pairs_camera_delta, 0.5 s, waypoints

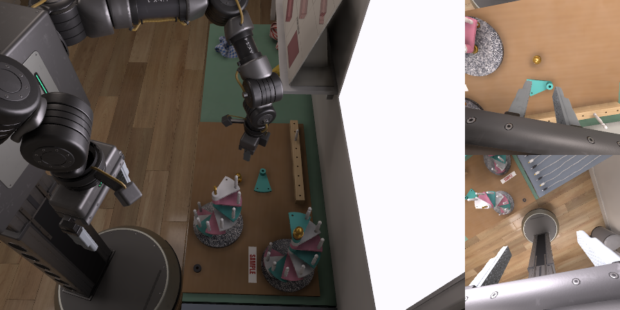R -206 92 625, 1 57 82, -29 79 -54, 110. L 54 -10 1189, -8 54 84, 41 -75 52, 36. Base. Camera 1140, -1 -57 -82

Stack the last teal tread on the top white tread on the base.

R: position x=+0 y=+1 z=-1 rotation rx=+0.1 ry=+0.0 rz=+0.0 | L: position x=+31 y=+22 z=+59 rotation rx=+2.5 ry=+17.8 rz=+29.9 | base forward=+0 left=+0 turn_left=+0.0
